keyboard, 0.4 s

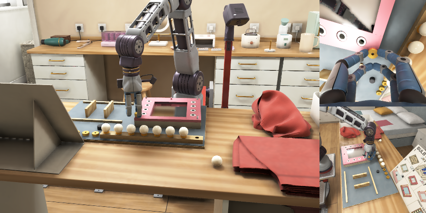R -107 445 1059, 0 100 0, 18 0 -98, 18, tips 19 -17 146, 18 17 146, -18 6 143, -18 -6 143. Base. Camera 1314, -1 37 93, 100 2 0

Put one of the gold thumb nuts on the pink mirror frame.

> d4 w13 e50 j1 x15
